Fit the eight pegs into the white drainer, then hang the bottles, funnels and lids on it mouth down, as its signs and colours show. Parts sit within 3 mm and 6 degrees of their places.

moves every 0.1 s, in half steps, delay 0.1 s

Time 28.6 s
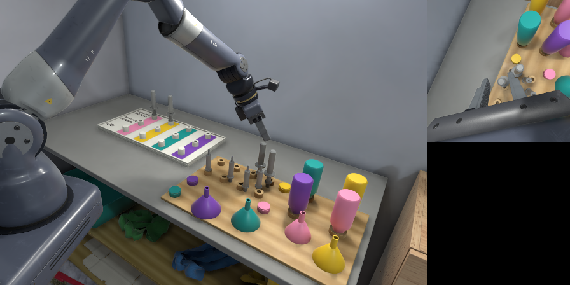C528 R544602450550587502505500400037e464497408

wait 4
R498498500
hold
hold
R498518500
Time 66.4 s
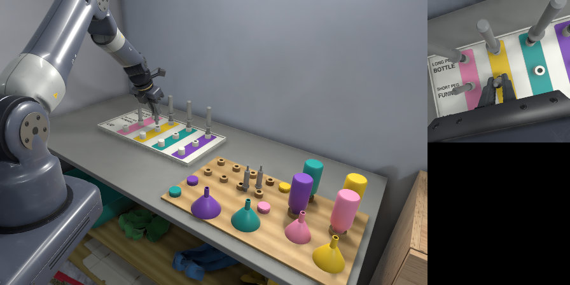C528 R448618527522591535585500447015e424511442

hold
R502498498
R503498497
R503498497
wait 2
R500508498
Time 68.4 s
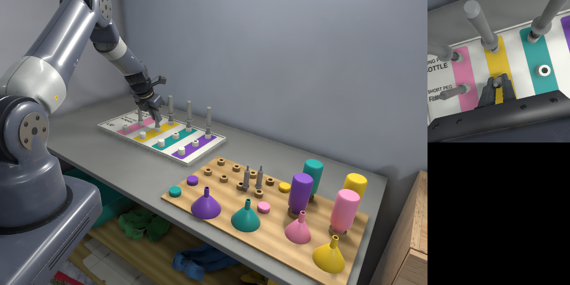C528 R448625527522591536584500446015e425515444

hold
hold
R500498498500500500521
hold
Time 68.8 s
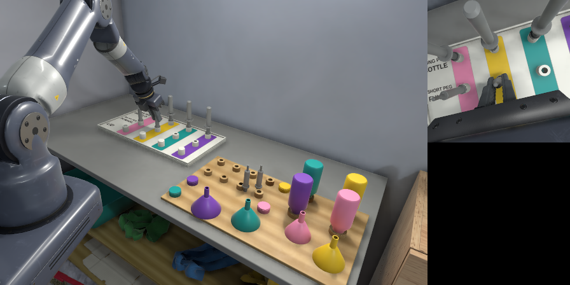C528 R448625527522591535584500446016e425515444

hold
hold
hold
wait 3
R500472498
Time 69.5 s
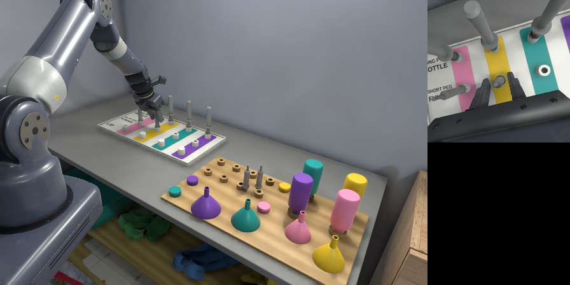C528 R448625527522591535584500446036e425515444

R500442498
R503418495500502500500
R508408490
R522420476500506500500
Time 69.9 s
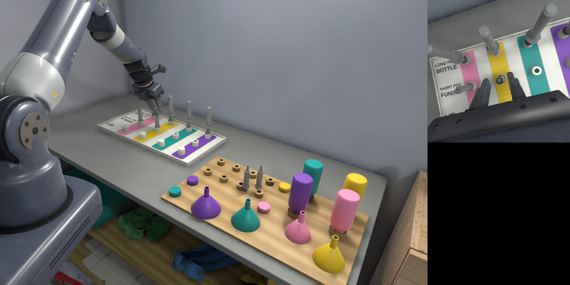C528 R448612526522591535584500446036e424509441

R536444459500510500500
R554470438500516500500
R567490424500520500500
R573502418500520500500
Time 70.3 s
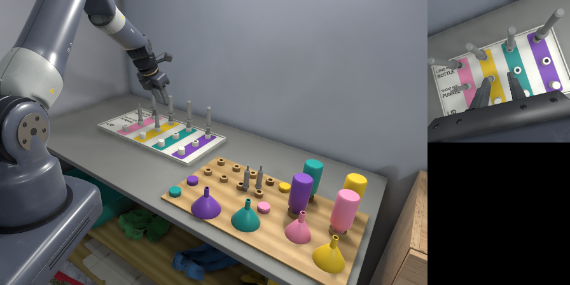C528 R458602516525591533579500438036e426499432

R571504415500520500500
R569504417500522500500
R571504417500522500500
R573502416500520500500
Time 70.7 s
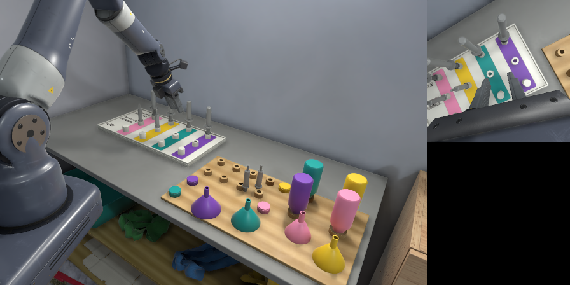C528 R473603498530591529568501427036e433493424

R569502419498520500500
R569504419498522498500
R571504417500522498500
R573504416500520500500
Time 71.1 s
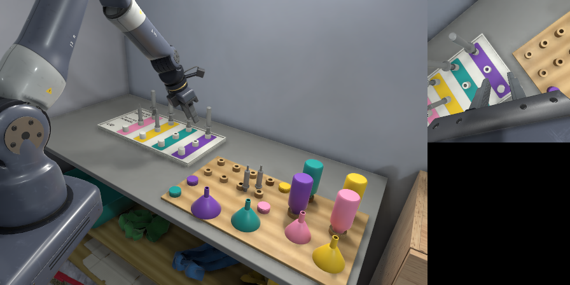C528 R489604481535591524556500417036e439489417

R571504415500520500500
R571504415498522500500
R571502415498522500500
R569504417500520500500
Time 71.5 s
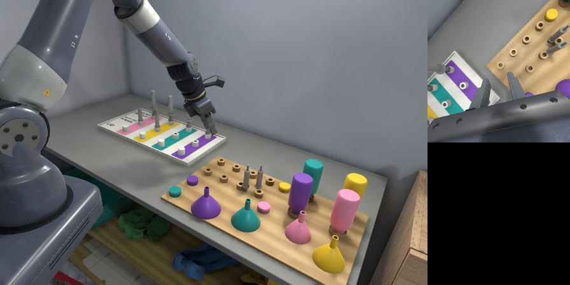C528 R507605460538591517540500408036e449488409

R569504419500520498500
R569504419500522498500
R569504417498522500500
R564504422498520500500
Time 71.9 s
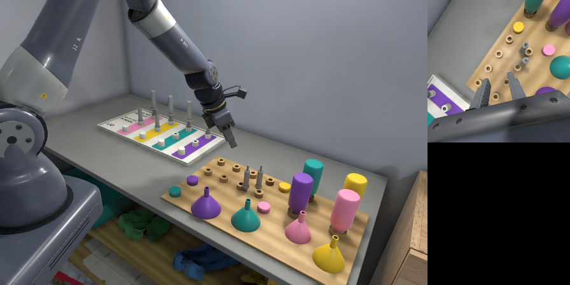C528 R520606444540591512527501404036e454488403

R556508432500516498500
R539518453500512498500
R520524476
R506518491498502500500
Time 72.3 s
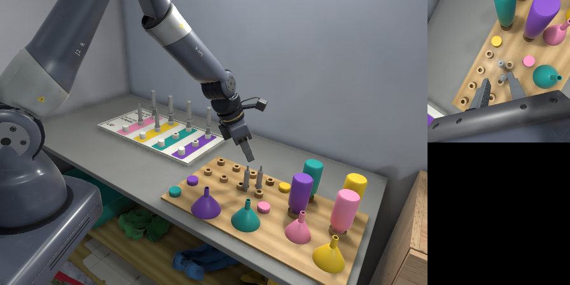C528 R531609432542591507516500401036e461490399

R501506496
R500498500
hold
hold
hold
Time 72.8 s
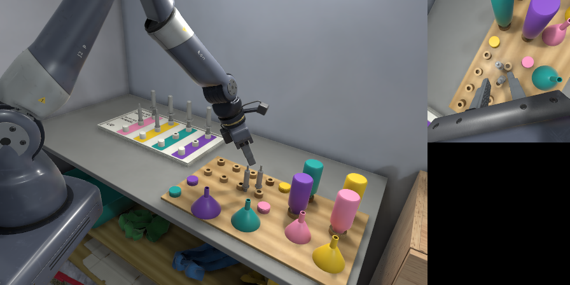C528 R531611431542591506516499401036e463492399

hold
R498500502
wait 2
R498498498
hold
R498512500
R500534500502500500500
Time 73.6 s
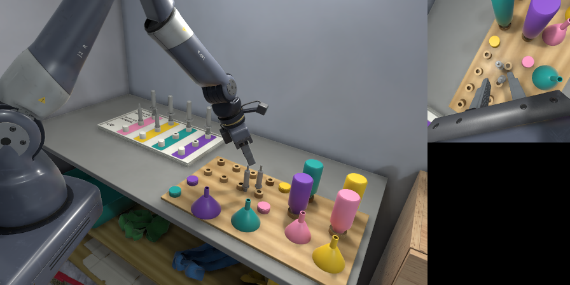C528 R531611431542591506516499401036e463492399

R500552500
R500556498
R498552500
R498538500
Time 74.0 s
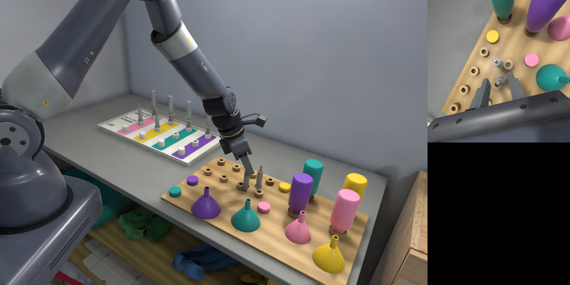C528 R531621432542591507516500401036e468497402

R498524500
hold
hold
hold
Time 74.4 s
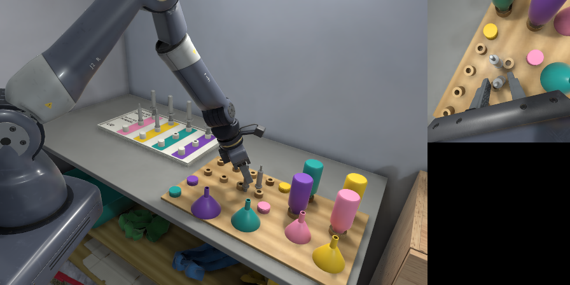C528 R531627432542591507516500401036e471501404

R498500498500500500464
hold
hold
hold
